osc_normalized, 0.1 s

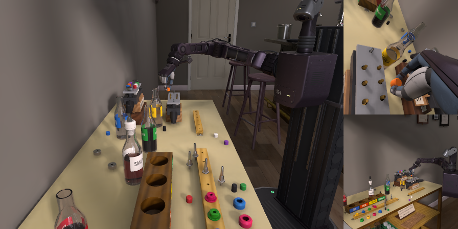R 574 -275 956, 1 0 -100, 84 54 0, 5, tips 13 26 105, 13 51 106, 5 38 53, -8 35 47, -18 35 43. Base. Camera 870 830 1245, -26 -90 -35, -96 28 -1

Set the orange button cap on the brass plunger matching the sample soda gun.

[-0.013, 0.027, -0.036, 0.000, 0.000, 0.000, 1.00, 0.000, 0.000, 0.000, 0.000, 0.000, 0.000, 0.000, 0.000, 0.000, 0.000, 0.000, 0.000, 0.000, 0.000, 0.000, 0.000, 0.000, 0.000]
